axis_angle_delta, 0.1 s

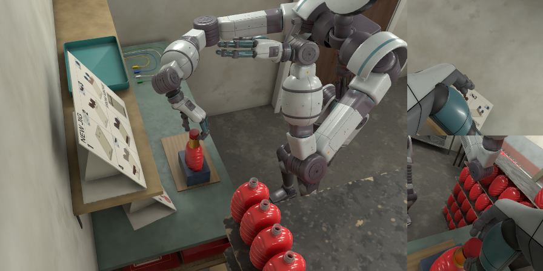R 736 -27 1075, 0 0 -100, -50 87 0, 46, tips 22 25 153, 34 91 154, 9 91 154. L 633 23 1492, 61 -78 -14, -77 -54 -35, 119, tips 21 14 152, 30 -130 154, 6 -130 154. Base. Camera 1239 911 2188, -34 -59 -73, -88 48 3

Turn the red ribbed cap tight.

right position: 0.1 0.0 0.0; rotation: -0.62 0.55 -0.56 0.2; thumb: 0.0 0.1 0.0; middle: 0.0 0.0 0.0
left position: 0.0 0.0 0.0
base: 0.0 0.0 0.0
